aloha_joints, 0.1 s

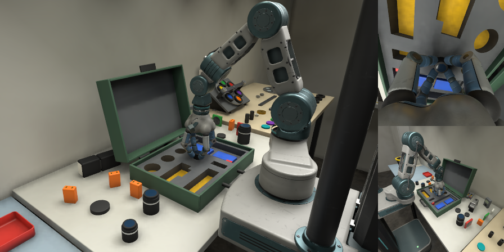R joints 72 -77 17 128 0 34 36, 419 -128 67, 1 0 -100, 87 -50 1, 28, tips 0 -23 157, 24 0 157, 0 24 157, -23 0 157. Torso joints 592. Base. Camera -92 680 563, 53 -76 -38, -81 -58 4
[1.252, -1.348, 0.300, 2.236, 0.001, 0.592, 0.621, 0.17, 0.000, -0.023, 0.157, 0.024, 0.000, 0.157, 0.000, 0.024, 0.157, -0.023, 0.000, 0.157, 0.592, 0.000, 0.000, 0.000]

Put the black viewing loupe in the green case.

[1.252, -1.350, 0.296, 2.240, 0.001, 0.593, 0.623, 0.08, 0.000, -0.019, 0.156, 0.017, 0.000, 0.154, 0.000, 0.017, 0.154, -0.016, 0.000, 0.154, 0.592, 0.000, 0.000, 0.000]
